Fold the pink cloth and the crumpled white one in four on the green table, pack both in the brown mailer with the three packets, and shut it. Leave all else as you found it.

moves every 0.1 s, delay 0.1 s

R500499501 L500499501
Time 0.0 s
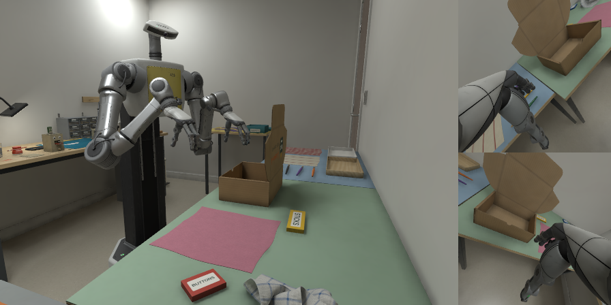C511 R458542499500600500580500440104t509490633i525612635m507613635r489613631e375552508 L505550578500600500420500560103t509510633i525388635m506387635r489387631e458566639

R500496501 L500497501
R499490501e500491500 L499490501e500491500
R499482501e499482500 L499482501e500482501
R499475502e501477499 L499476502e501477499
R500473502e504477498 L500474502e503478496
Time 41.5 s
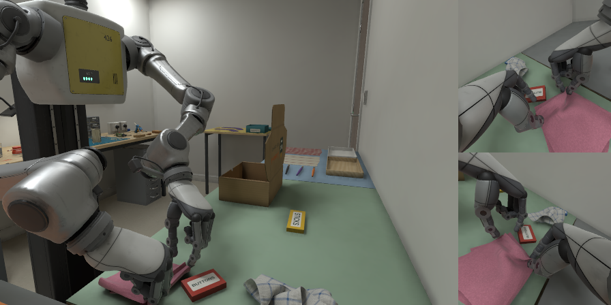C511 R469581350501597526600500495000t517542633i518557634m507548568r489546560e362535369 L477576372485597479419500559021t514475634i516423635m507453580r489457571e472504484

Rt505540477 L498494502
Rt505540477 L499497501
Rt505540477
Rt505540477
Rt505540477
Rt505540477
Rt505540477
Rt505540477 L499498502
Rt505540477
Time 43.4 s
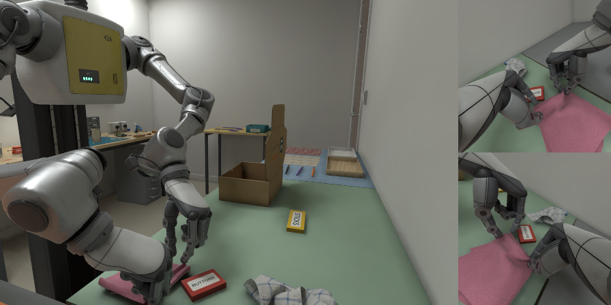C511 R469581350501597526600500495000t517542633i518557634m507548568r489546560e362535369 L476576372485597479420500559003t516465633i517437634m507453579r489457571e471505484

Rt505540477 L499505501t499502502m500500501r500500501
Rt505540477 L499506501t500498501
Rt505540477 L499508501t501489497i502511496m500500499r500500499e497500496
Rt505540477 L499509501t500498500i500500499m500500501e498497495
Rt505540477 L500508501i500498500e497498495
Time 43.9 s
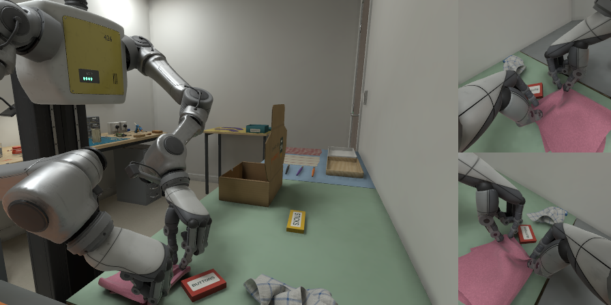C511 R469581350501597526600500495000t517542633i518557634m507548568r489546560e362535369 L476580372485597479420500559000t517461633i518440634m507453580r489457571e470505483

Rt505540477 L500505502i499494502m500500501e498499496
Rt505540477 Lr500500501
Rt505540477
Rt505540477 Lt499503500
Rt505540477 Lt500501500
Rt505540477 L500501501t500497500i500503500
Rt505540477 Li500504501
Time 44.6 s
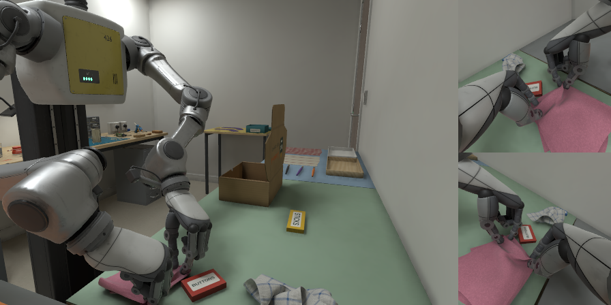C511 R469581350501597526600500495000t517542633i518557634m507548568r489546560e362535369 L476582372485597479419500559002t517462634i517436635m507453581r489457572e470504482

Rt505540477 L501501501i500504500
Rt505540477 L502502500t501496500i501506500
Rt505540477 Li501507499
Rt505540477 L501502500t500499500
Rt505540477 L501502500i501506499
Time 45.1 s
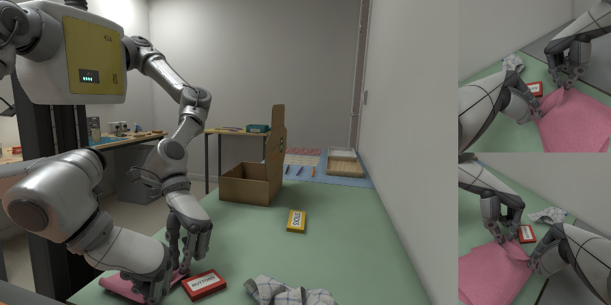C511 R469581350501597526600500495000t517542633i518557634m507548568r489546560e362535369 L476582371484597479420500559000t517461635i518441636m507453581r489457572e470504482

Rt505540477 Li501505498
Rt505540477 Li500505499
Rt505540477 Lt502485495i502511496m500500499r500500499
Rt505540477 Lt504468487i505526487m500500496r500500497
Rt505540477 Lt507455476i509539474
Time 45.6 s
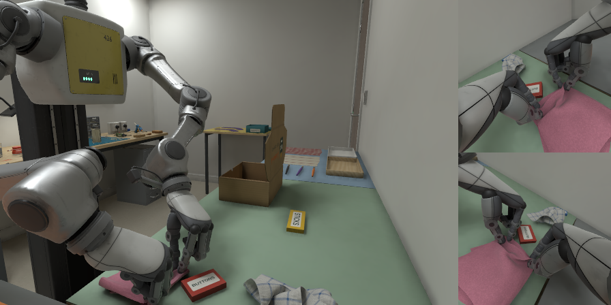C511 R469581350501597526600500495000t517542633i518557634m507548568r489546560e362535369 L477582371484597479420500559000t516463635i518446635m507453580r489457572e470504481

Rt505540477 Lt507454474i509541471m500500497r500500497
Rt505540477 Lt506454474m500500497r500500497
Rt505540477 Lt506454474m500500497r500500497
R498496501t505540477 L498496504t506454474i509542472m500500497r500500497
R496492502t505540477 L495490506t506454474m500500497r500500497
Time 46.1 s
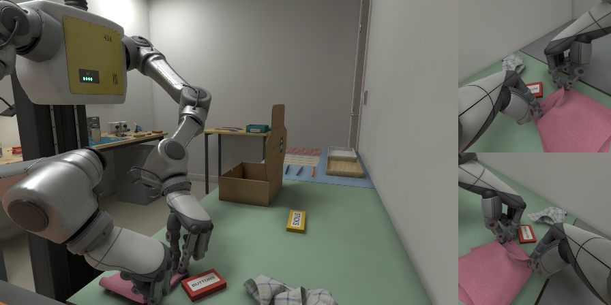C511 R469581350501597526600500495000t517542633i518557634m507548568r489546560e362535369 L476582371485597479420500559000t517460634i518445635m507453574r489457566e470504481

R493489503t505540477 L492486506t506455474m500500497r500499497
R491487504t505540477 L490483506t506455474i509543471m500500497r500499497
R490487505t505540477 L490484506t506455474m500500497r500499497
R490486505t505540477 L490485506t506455474m500500497r500499498e506492502
R490486504t505540477 L489486505t506455474m500499498e506492501
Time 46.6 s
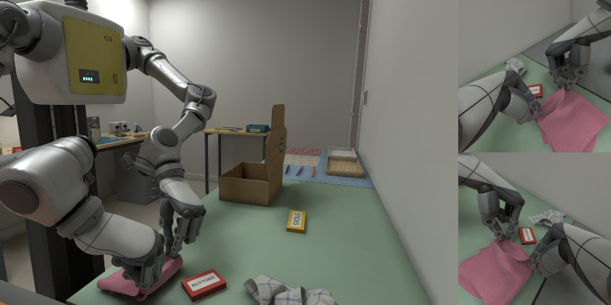C511 R465575352501597525600500495000t517542633i518557634m507548568r489546560e357535369 L472574373485597479419500559000t517460634i518445636m507452570r489455562e473502484

R489487505t505540477 L489486505t506455474m500499498r500498499e505494501
R492491504t505540477 L492491504t506455474e502497500
R496495502t505540477 Lt506455474
Rt505540477 Lt506455474
Rt505540477 Lt506455474
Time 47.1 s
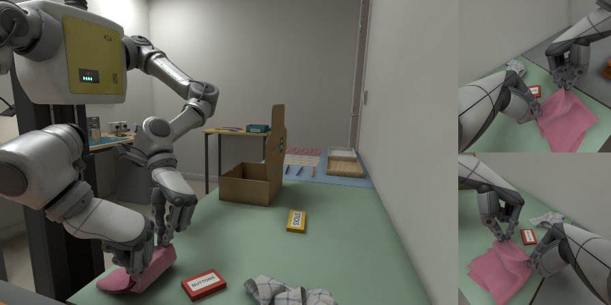C511 R461571353501597525600500495000t517542633i518557634m507548568r489546560e353534368 L468570375485597479419500559000t517460634i518445636m507451567r489453560e476500485

R499498501t505540477 L499498502t506455474
R491490504t505540477 L490489505t506455474
R480480509t505540477e484499501 L480479509t506455474
R473474511t505540477e479498501 L473474511t506455474
R472473511t505540477 L472474511t506455474
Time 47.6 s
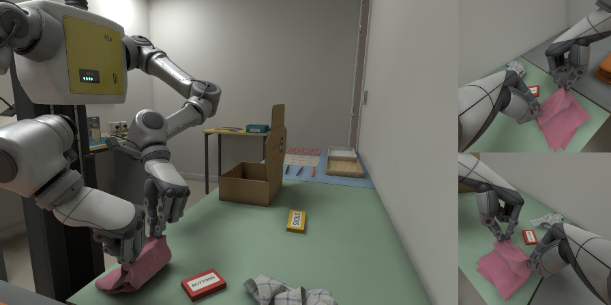C511 R455565355501597525600500495000t517542633i518557634m507548568r489546560e349533368 L463564377485597479419500559000t517460634i518445636m507451567r489453560e477499486

R473474511t505540477 L473474511t506455474e504492498
R473475511t505540477 L474475511t506455474e503491497
R473477511t505540477 L473478511t506455474e501493496
R472479511t505540477 L472480511t506455474e499496495
R471482511t505540477 L471483511t506455474e497499494
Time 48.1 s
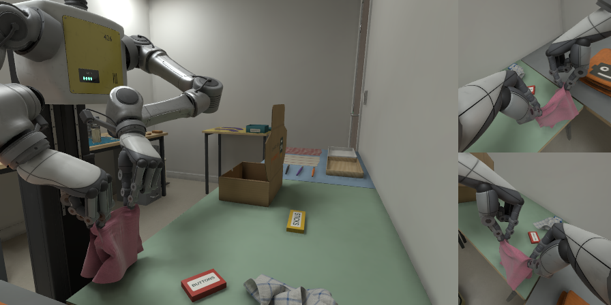C511 R441552361501597525600500495000t517542633i518557634m507548568r489546560e335530369 L448551382485597479419500559000t517460634i518445636m507451567r489453560e479495486

R472486512t505540477 L472487511t506455474e496500494
R477496510t505540477 L477497509t506455474e494504495
R483508507t505540477 L483508507t506455474e493508497
R496517503t505540477 L495516503t506455474e495509501
R508521498t505540477 L508521498t506455474e498507504
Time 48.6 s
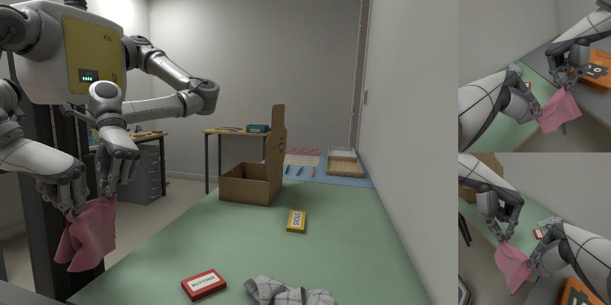C511 R429551365501597525600500495000t517542633i518557634m507548568r489546560e323528373 L436550387485597479419500559000t517460634i518445636m507451567r489453560e477497484

R517521494t505540477 L518522495t506455474e500505505
R521521493t505540477 L522522493t506455474e500505505
R523521492t505540477 L523521493t506455474e500504504
R524520492t505540477 L524520492t506455474e499504503
R525520492t505540477 L526520492t506455474e498504502
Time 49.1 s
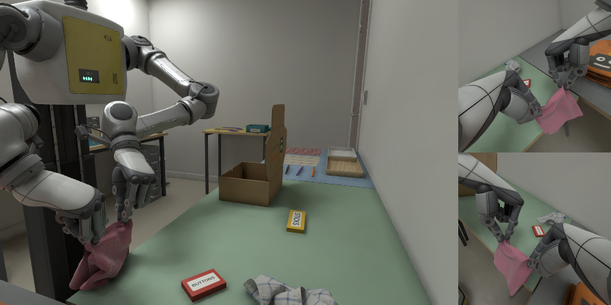C511 R439563361501597526600501496000t517542633i518557634m507548568r489546560e331532373 L447562383485597480420500559000t517460634i518445636m507451567r489453560e476500486

R526520492t505540477 L526520492t506455474e498504501
R526519492t505540477 L527519491t506455474e497504499
R526518491t505540477 L527518491t506455474e496504498
R526516491t505540477 L526516491t506455474e495502496
R525513492t505540477 L526514492t506455474e495501495
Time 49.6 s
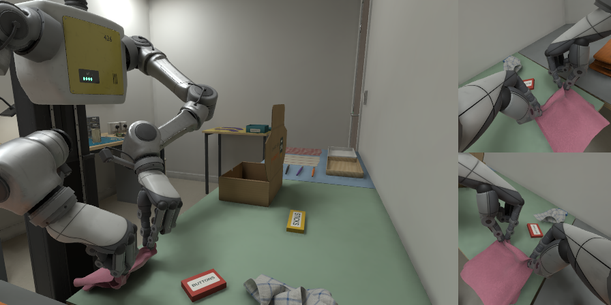C511 R454575356500597526600501496000t517542633i518557634m507548568r489546560e346536372 L461574377484597480420499559000t517460634i518445636m507451567r489453560e475502486

R525512492t505540477 L527513492t506455474e495500494
R525511491t505540477 L526512492t506455474
R517507494t505540477 L517507495t506455474
Rt505540477 L506501499t506455474
Rt505540477 Lt506455474
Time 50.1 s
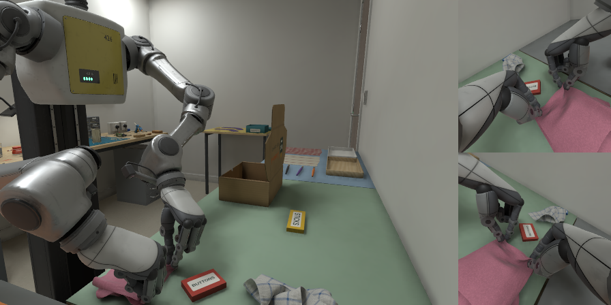C511 R466581351500597526600501496000t517542633i518557634m507548568r489546560e359536370 L473580373484597480420499559000t517460634i518445635m507451567r489453560e472503483

Rt505540477 Lt506455474
Rt505540477 L500499501t506455474
Rt505540477 Lt506455474
Rt505538479i508465478r500500501 Lt506458477i509541474m500500501
Rt501521491i503482491m500499503r500499504 Lt502476489i504522488m500501504r500502504
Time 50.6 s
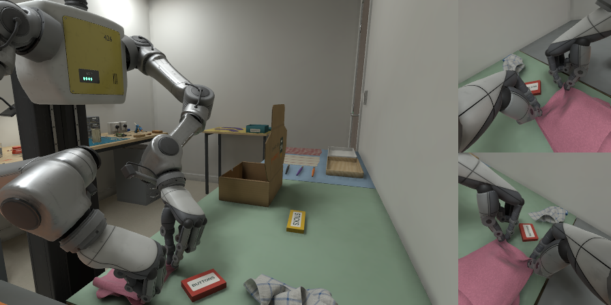C511 R466581351501597526600500495000t517542633i518557634m507548568r489546560e359536371 L473580373485597479419500559000t517460634i518445635m507451567r489453560e472503483

Rt498494500i499509500m500499508r500497507 Lt498504499i499492499m500501506r500501507
Rt497480501i498522501r500498506 Lt497518500i498475500m500502509r500503509
Rt496477501i495525501m500500507r500499506 Lt497521500i498473500m500500506r500502507
Rt497482501i497518501m500500502r500500505 Lt497517500i498480500m500500503
Rt499494500i499505500m500500502 Lt499506500i499495500m500500502r500500502
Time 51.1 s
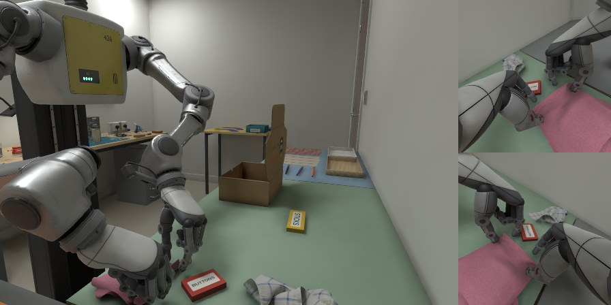C511 R466581351501597526600500495023t514524634i516579635m507547577r489544568e359536371 L473580373485597479419500559023t514476634i516421635m507453577r489457570e472503483

Rm500500503 Lm500500503
Rt500501500 Lt500499500m500500503
Ri500499501
R500491501 L500492501
R500473501 L500473501
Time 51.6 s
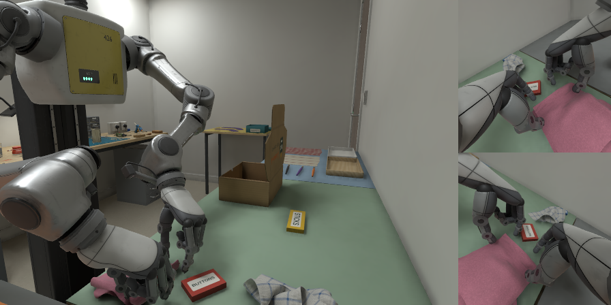C511 R466581351501597526600500495026t514521634i516580635m507547580r489544571e359536371 L473580373485597479419500559026t514479634i516419635m507453580r489456571e472503483

R500457501 L506460503e518476503
R502453500498502500500 L517463506501501499500
R504458500496503501500 L530474508502502499500
R506466499495504501500 L540487509502502499500
R507471499494505501500 L545495510502501498500e511485505
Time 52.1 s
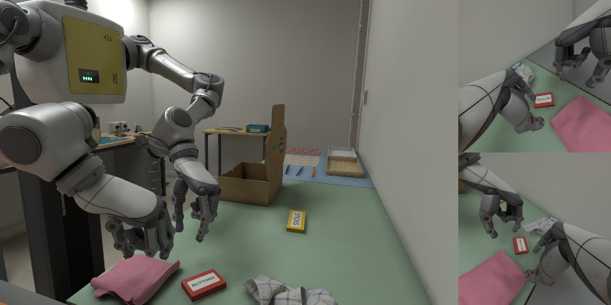C511 R467559351501598521600500492026t514521634i516580636m507547580r489544571e360532365 L483564375486597481420500561026t514478634i516420635m507453580r489456571e481492486

R507473499494505501500 L546497511502501498500
R506474499494505501500 L546497512502501498500
R506474499494505501500e515496497 L545498512502502498500
R505478499495504501500 L539498510502501498500
R503488500497502500500 L521498506
